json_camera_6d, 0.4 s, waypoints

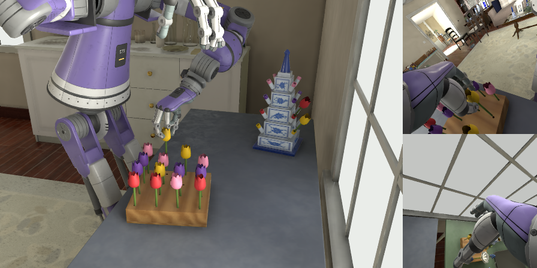R -21 -151 582, -1 92 40, 73 28 -62, 96, tips 15 -12 123, 21 106 124, 4 106 125, -13 107 122. L -103 -5 1108, -14 95 29, 73 -10 67, 24, tips 15 -27 124, 24 -65 126, 6 -65 126, -10 -40 64. Base. Camera 622, 1 -92 -40
{"right": {"position": [-0.021, -0.151, 0.582], "rotation": [0.683, -0.287, 0.672, 0.730, 0.276, -0.625], "gripper": 0.096, "thumb": [0.015, -0.012, 0.123], "index": [0.021, 0.106, 0.124], "middle": [0.004, 0.106, 0.125], "ring": [-0.013, 0.107, 0.122]}, "left": {"position": [-0.103, -0.005, 1.108], "rotation": [-0.668, -0.306, 0.678, 0.731, -0.104, 0.674], "gripper": 0.024, "thumb": [0.015, -0.027, 0.124], "index": [0.024, -0.065, 0.126], "middle": [0.006, -0.065, 0.126], "ring": [-0.010, -0.040, 0.064]}, "base": [0.000, 0.000, 0.000]}

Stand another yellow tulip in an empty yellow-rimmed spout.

{"right": {"position": [-0.021, -0.151, 0.582], "rotation": [0.683, -0.287, 0.672, 0.730, 0.276, -0.625], "gripper": 0.096, "thumb": [0.015, -0.012, 0.123], "index": [0.021, 0.106, 0.124], "middle": [0.004, 0.106, 0.125], "ring": [-0.013, 0.107, 0.122]}, "left": {"position": [-0.001, -0.081, 1.196], "rotation": [-0.708, -0.170, 0.686, 0.693, -0.355, 0.627], "gripper": 0.021, "thumb": [0.015, -0.028, 0.124], "index": [0.024, -0.065, 0.126], "middle": [0.006, -0.064, 0.125], "ring": [-0.010, -0.040, 0.065]}, "base": [0.000, 0.000, 0.000]}
